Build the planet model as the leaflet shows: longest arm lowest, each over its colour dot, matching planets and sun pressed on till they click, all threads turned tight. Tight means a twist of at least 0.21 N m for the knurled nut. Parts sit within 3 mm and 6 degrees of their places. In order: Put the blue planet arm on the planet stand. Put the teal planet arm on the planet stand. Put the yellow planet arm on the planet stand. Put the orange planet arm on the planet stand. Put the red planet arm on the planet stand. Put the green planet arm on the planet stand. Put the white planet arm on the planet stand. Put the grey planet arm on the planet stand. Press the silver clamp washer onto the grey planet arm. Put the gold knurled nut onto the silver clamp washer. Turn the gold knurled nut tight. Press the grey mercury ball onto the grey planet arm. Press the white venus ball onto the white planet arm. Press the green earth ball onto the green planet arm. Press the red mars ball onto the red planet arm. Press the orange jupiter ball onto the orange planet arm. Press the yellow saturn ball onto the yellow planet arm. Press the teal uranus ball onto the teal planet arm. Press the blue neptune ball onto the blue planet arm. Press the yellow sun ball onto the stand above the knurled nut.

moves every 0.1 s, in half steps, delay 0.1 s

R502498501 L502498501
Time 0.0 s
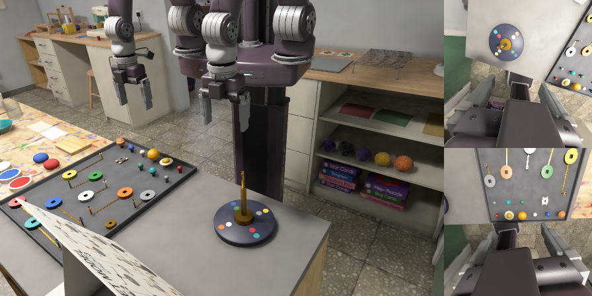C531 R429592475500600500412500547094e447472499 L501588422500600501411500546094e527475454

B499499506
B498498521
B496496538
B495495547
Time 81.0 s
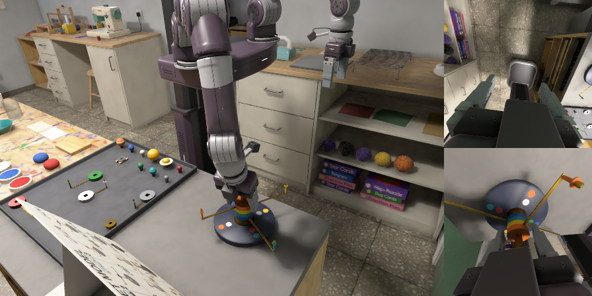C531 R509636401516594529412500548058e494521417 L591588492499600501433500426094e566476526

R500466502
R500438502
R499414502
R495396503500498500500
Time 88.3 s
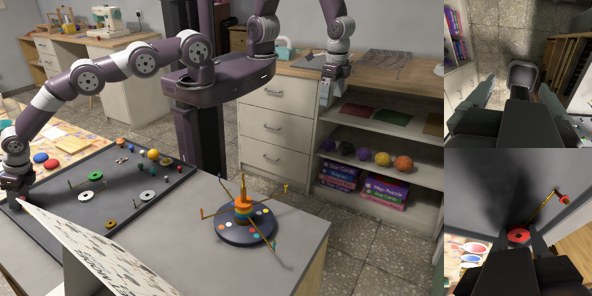C531 R331652435468595499505500400047e404562458 L591604492499600501433500426094e566492526

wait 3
R502482500
R502464500
R500442500
R502434501
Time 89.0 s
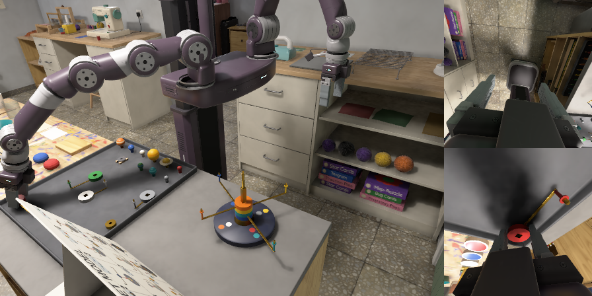C531 R331648435468595499505500400047e404555458 L591604492499600501433500426094e566492526

R502452501
R502478501
hold
hold
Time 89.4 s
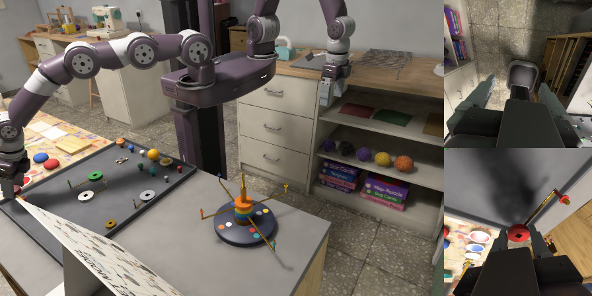C531 R331640435468595499505500400047e404550458 L591604492499600501433500426094e566492526

B500500499
B504503493
B510508483
B518513470
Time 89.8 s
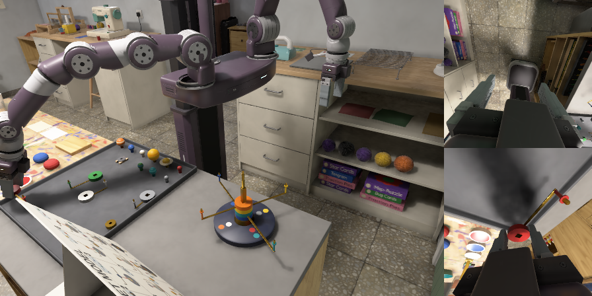C531 R330641437468595499504500400047e405550460 L591604491500600501432500427094e568492525

B525518458
B531522447
B537526437
B542529429
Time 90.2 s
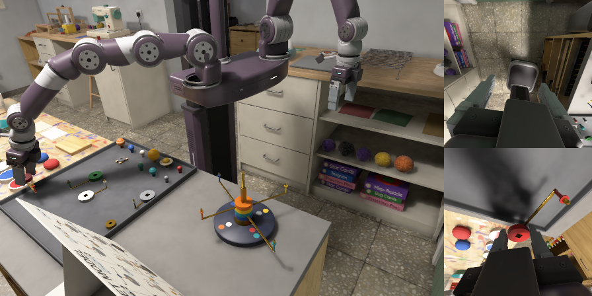C531 R333640458468595503491500400047e410549472 L598604477500600501423500436094e581492512

B545531424
B547532421
B548532419
B548532420
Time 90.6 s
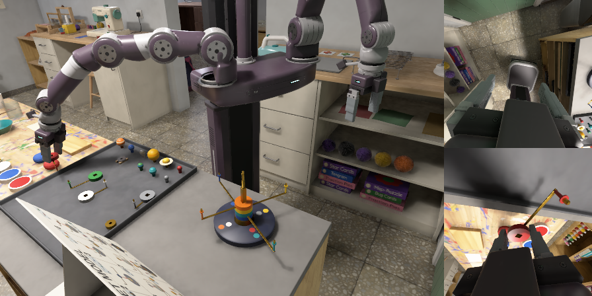C531 R342640493469595510469500405047e421550490 L605604453500600501411500455094e597492490

B545530425
B542528430
B537525437
B531522447
